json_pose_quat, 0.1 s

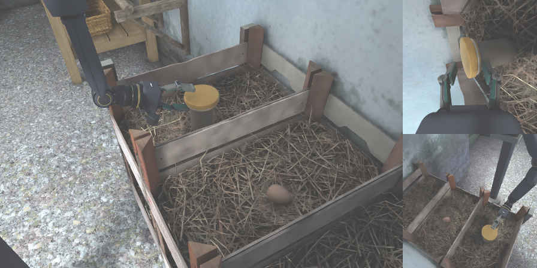R 558 158 636, 94 -13 -31, -31 5 -95, 55. Camera 278 -504 1200, 31 64 -70, 89 -46 -3
{"arm": {"position": [0.558, 0.158, 0.636], "rotation": [0.385, -0.530, 0.612, -0.443], "gripper": 0.055}}

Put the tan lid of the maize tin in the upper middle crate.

{"arm": {"position": [0.557, 0.158, 0.637], "gripper": 0.020}}
